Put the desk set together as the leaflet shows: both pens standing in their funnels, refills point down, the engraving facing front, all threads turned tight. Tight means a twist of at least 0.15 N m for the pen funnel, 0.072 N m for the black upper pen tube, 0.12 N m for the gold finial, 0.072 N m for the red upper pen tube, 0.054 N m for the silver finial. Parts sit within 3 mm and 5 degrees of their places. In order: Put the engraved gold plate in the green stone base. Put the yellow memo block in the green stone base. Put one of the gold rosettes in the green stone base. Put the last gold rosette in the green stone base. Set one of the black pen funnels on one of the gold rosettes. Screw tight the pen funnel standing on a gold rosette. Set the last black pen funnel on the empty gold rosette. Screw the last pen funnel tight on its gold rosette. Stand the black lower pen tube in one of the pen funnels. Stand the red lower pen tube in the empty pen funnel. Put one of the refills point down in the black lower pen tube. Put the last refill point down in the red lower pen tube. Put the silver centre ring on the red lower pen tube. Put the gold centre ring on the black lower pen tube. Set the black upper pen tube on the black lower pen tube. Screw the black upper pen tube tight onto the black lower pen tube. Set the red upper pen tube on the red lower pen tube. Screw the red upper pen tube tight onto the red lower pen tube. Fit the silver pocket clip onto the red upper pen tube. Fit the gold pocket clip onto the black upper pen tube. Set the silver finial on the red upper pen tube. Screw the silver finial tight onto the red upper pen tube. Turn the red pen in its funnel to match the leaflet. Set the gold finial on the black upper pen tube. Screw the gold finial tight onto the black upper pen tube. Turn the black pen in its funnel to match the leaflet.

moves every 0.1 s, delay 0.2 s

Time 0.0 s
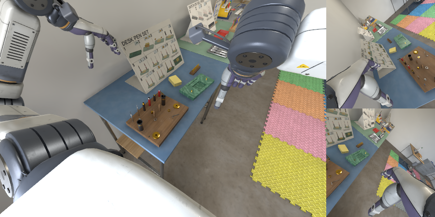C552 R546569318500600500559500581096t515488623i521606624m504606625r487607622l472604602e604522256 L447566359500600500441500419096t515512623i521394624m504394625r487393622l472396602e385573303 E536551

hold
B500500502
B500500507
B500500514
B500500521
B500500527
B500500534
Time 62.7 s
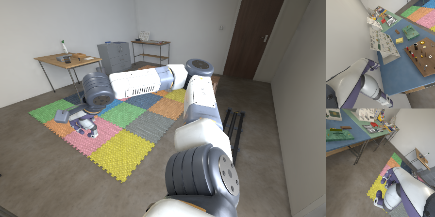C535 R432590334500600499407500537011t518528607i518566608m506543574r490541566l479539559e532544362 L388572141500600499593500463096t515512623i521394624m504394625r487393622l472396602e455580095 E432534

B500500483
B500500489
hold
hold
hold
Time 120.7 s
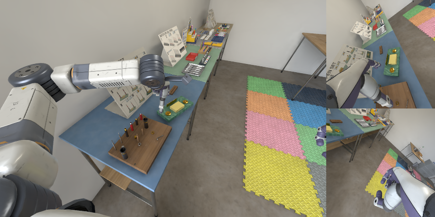C544 R610586296499600500537500593011t518528607i518566608m506543574r490540566l479539559e638540197 L500592359500600500476500403096t515512623i524394624m507394626r490460566l479461560e410552327 E522542

L498490493499507500500
L499495498
L500499500
hold
hold
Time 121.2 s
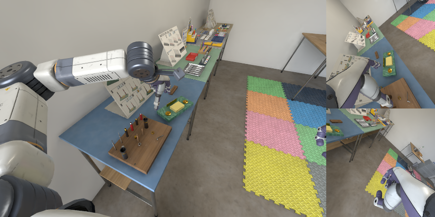C544 R610586296499600500537500593011t518528607i518566608m506543574r490540566l479539559e638540197 L499586355500600500462500407096t515512623i524394624m507394626r490460566l479461560e407551325 E522542

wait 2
Re500500501 Le503513502
Re500500501 Le506525504
Le508530504
Le509529503
L500500500e509529502
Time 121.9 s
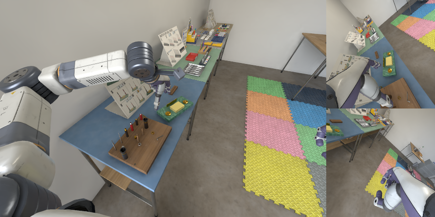C544 R610586296499600500537500593011t518528607i518566608m506543574r490540566l479539559e638540197 L499586355500600500462500407096t515512623i524394624m507394626r490460566l479461560e408556326 E522542

Le512530502
Le515530502
Le516531501
Le518533499
Le521532498
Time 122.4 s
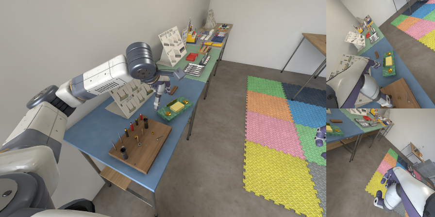C544 R610586296499600500537500593011t518528607i518566608m506543574r490540566l479539559e638540197 L499586355500600500462500407096t515512623i524394624m507394626r490460566l479461560e416576328 E522542

Le521529498
hold
hold
hold
hold
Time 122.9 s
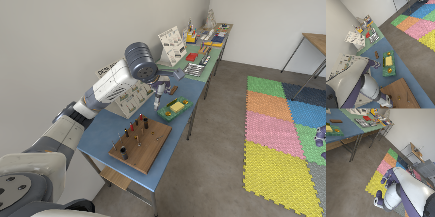C544 R610586296499600500537500593011t518528607i518566608m506543574r490540566l479539559e638540197 L499587355500600500462500407096t515512623i524394624m507394626r490460566l479461560e423587327 E522542

hold
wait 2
L494504495500504500500t500484501i500513501m500511499e487499495
L488508489500509500500t500483501i500515501m500512499e473496490
L483512484500513500500t500485501i500513501m500511500e464498484
L479515481500515500500t500488500i500511500m500513500
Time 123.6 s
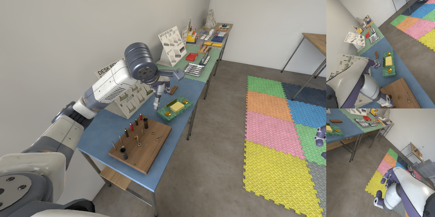C544 R610586296499600500537500593011t518528607i518566608m506543574r490541566l479539559e637540197 L497588353500600500459500409089t515505624i524402626m507399625r490460566l479461560e417586325 E522542

L476518479500517500500t500485500i500511500m500513500
L475519478500518500500t500486500i500510500m500512500
L475518477499518499500t500489500i500511500m500512500
L475518477499519499500t500498500i500505500m500511500
L475518477500519500500t500499500i500505500m500505500
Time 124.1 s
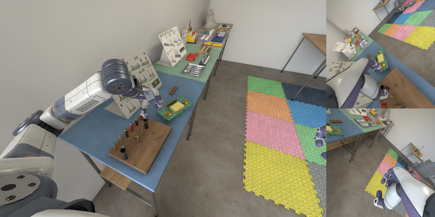C544 R610586296499600500537500593011t518528607i518566608m506543574r490540566l479539559e638541197 L487596344499600501436500423052t515484624i524418626m507417625r490460566l479461560e399586313 E522542

L475518477500518500500t500502500
L476517478500517500500t500496499i500504499m500501499l500500499
L478516479499517500500t500498500i500503500m500502500l500500499e477410468
L479516479499517500500t500493499i500504499m500504499e490414473
L477517480500517499500t500501500i500501500m500500501
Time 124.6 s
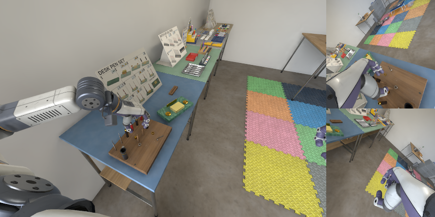C544 R610586296499600500537500593011t518528607i518566608m506543574r490541566l479539559e638540197 L473606330499600501412500453039t515480624i524427625m507426625r490460566l479461559e374554289 E522542

L477516481500516499500t500501500m500500501l500500501
L479514484500514499500
L484511488500511500500i500499500
L490508491500507500500
L495505495499504500500
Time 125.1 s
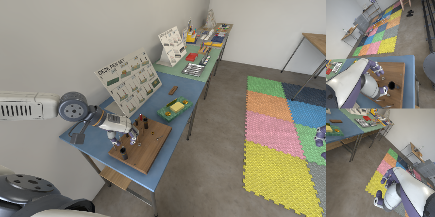C544 R610586296499600500537500593011t518528607i518566608m506543574r490540566l479539559e638540197 L461614319500600501402500480036t515479624i524429625m507427626r490459566l479461560e373533278 E522542

L498502498
hold
hold
hold
L500505499
L500511498
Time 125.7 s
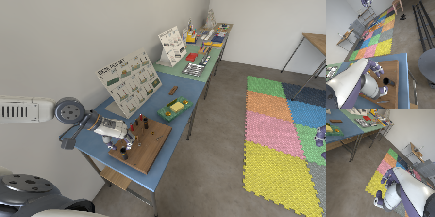C544 R610586296499600500537500593011t518528607i518566608m506543574r490540566l479539559e638540197 L460616317500600500401500485036t515479624i524428625m507427626r490459566l479461560e373532277 E522542

L500514498
L499515499501501500500
L499516500
L500516500
L501513500
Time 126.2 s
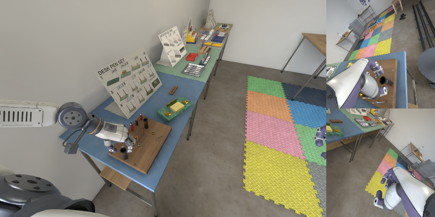C544 R610586296499600500537500593011t518528607i518566608m506543574r490541566l479539559e638540197 L459622317500600500401500485036t515479624i524428625m507427626r490459566l479461560e373535279 E522542

L500509500
L500505500
hold
hold
Lt500495500i500505500m500507499
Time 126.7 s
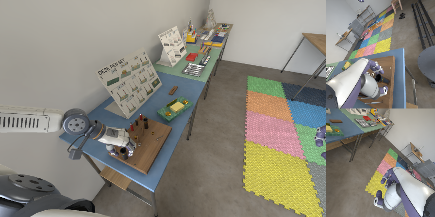C544 R610586296499600500537500593011t518528607i518566608m506543574r490541566l479539559e638540197 L459628317500600500401500485036t515479624i524428625m507427626r490459566l479461560e373539282 E522542

Lt500489500i500511500m500513499
Lt500489500i500511500
Lt500490500i500510500m500505500
Lt500502500i500505500m500499500
Lt500498499i499501499m500502499
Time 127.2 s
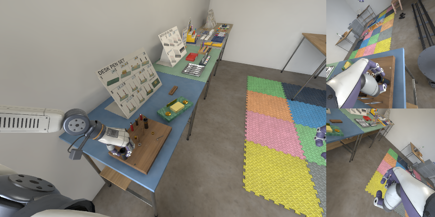C544 R610586296499600500537500593011t518528607i518566608m506543574r490541566l479539559e638540197 L459628317500600501401500485017t515470625i524439625m507438625r490459566l479461560e373539282 E522542

Lt501491497i499503498m499506498r500500498l500500498
Lt501488497r500500497l501500497
Lt501488497i499503499m499506498
Lt501488497i499504499r500500497l501499497
Li499505499m500508498r500500497
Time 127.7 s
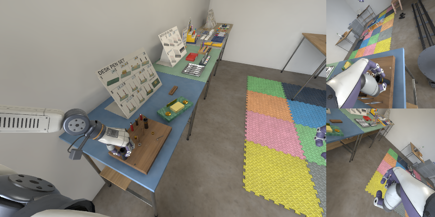C544 R610586296499600500537500593011t518528607i518566608m506543574r490541566l479539559e638540197 L459628317500600501401500485015t515469624i524440625m506438625r490460563l479461557e373539282 E522542

Lm500508497l500500498
Li499506498r500500497l500500498
hold
L500497500t500488496r500499497l500499498
L500495500
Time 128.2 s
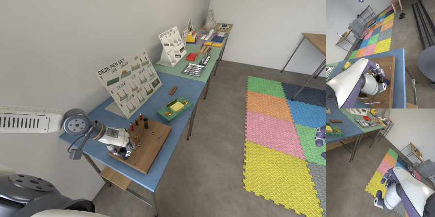C544 R610586296499600500537500593011t518528607i518566608m506543574r490540566l479539559e638540197 L459628317500600501401500485014t515469624i523441625m506439625r490460560l479460554e373539282 E522542

L500496500i500504499r500499498l500499498
L500498500
hold
Lr499499499l500499499
Lm500504498
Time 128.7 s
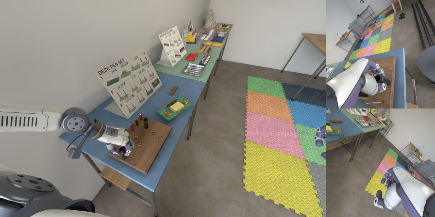C544 R610586296499600500537500593011t518528607i518566608m506543574r490540566l479539559e638540197 L459626317500600501401500486014t515469624i524441625m506439625r490459557l478459552e373538281 E522542

Lt500493499i500497501r500499499
Lt499507502i498481504m499513485r500500501
Lt500525503i496466502m499520467r500502503l500501501
Lt498539499i494465499m500518455r500500505l501502504
Lt500531497i496471495r500501508l501502505
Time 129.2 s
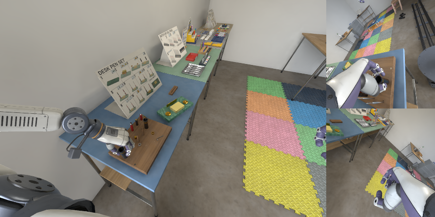C544 R610586296499600500537500593011t518528607i518566608m506543574r490540566l479539559e638540197 L459626317500600501401500485028t515479626i522423629m505448613r490458557l478458551e373538281 E522542

Li495484496m501502482l501502507
Lt501509498m501499492
Lr500500502
hold
hold
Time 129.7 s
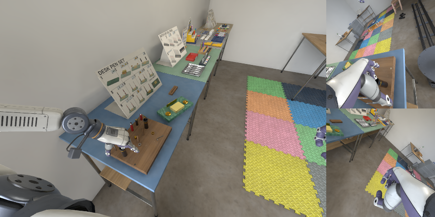C544 R610586296499600500537500593011t518528607i518566608m506543574r490540566l479539559e638540197 L459626317500600501401500485072t515512623i516394624m506456576r490459565l479461559e373538281 E522542

hold
hold
hold
L500492500
L500484500
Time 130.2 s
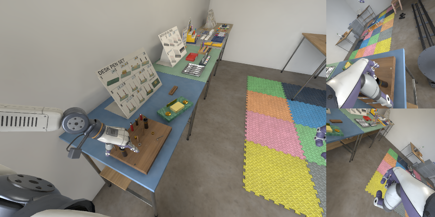C544 R610586296499600500537500593011t518528607i518566608m506543574r490540566l479539559e638540197 L459626317500600501401500485073t515513623i515394624m506456575r490459566l479461559e373538281 E522542

L500478500
L500477500
L500480500
L500485499
L500492500
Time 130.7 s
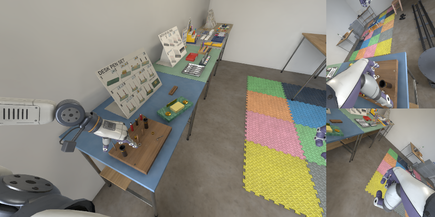C544 R610586296499600500537500593011t518528607i518566608m506543574r490540566l479539559e638540197 L459616317500600501401500485073t515513623i515394624m506456575r490459566l479461559e373532277 E522542

hold
hold
hold
L501500499
L503500499499501500500
L506500498499503500500e502502507
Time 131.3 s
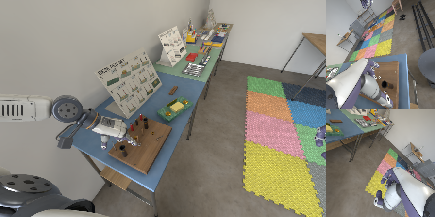C544 R610586296499600500537500593011t518528607i518566608m506543574r490540566l479539559e638540197 L459614317500600501401500485073t515513623i515394624m506456575r490459566l479461559e373531276 E522542

L508501497499504500500e503503510
L510501496499505501500e502507512
L513500495499506500500e501511513
L514500494499507499500e502513514
L515500494499508499500e502516515
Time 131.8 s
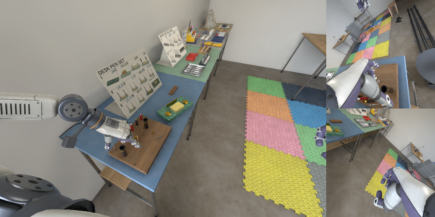C544 R610586296499600500537500593011t518528607i518566608m506543574r490540566l479539559e638540197 L464614315500600499400499493073t515513623i515394624m506456575r490459566l479461559e374534281 E522542

L516499494499508499500e502519515
L516498493499507499500e502523514
L515498494499506498500e500525511
L513497495499505497500e500526508
L510497496499503497500e499526504
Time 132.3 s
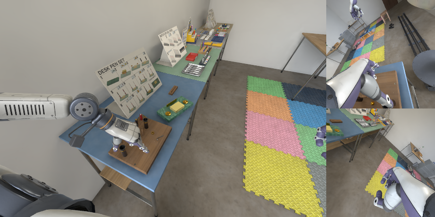C544 R610586296499600500537500593011t518528607i518566608m506543574r490540566l479539559e638540197 L472613311501600497400501506073t515513623i515394624m506456575r490459566l479461559e374542287 E522542

L507496498500501498500e498528501
L504496500500500498500e497528497
L500496502500499498500e496529493
L496496504501497499500e497526490
L491498505501495500500e495523485
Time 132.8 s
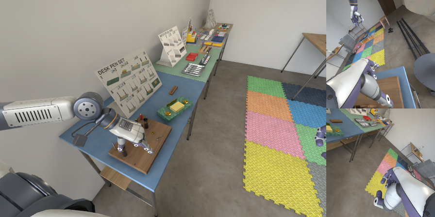C544 R610586296499600500537500593011t518528607i518566608m506543574r490540566l479539559e638540197 L476611310505600496401506510073t515513623i515394624m506456575r490459566l479461559e374557289 E522542

L488498506501494500500e496520483
L485498506501493501500e494516480
L484499506501493502500e495514481
L483499506501493502500e496509482
L482499506501493503500e496507483
